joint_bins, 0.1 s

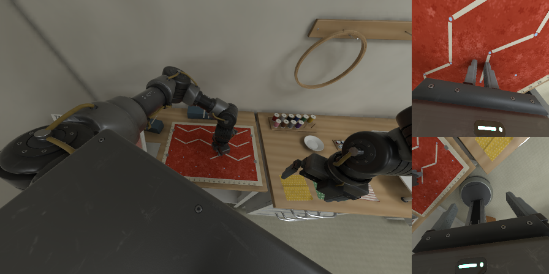R joints 107 24 -93 141 -80 12 -151, 354 -154 1108, 0 0 -100, 0 -100 0, 110. L joints 74 21 -109 95 -68 -18 129, 456 167 829, 0 4 -100, -58 -81 -3, 16. Torso joints 836. Base. Head 32 56. Camera 111 38 1520, 47 30 -83, 53 -85 0

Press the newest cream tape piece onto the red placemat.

128 128 128 128 128 128 128 255 127 128 128 125 129 128 125 38 128 128 128 128 128 128
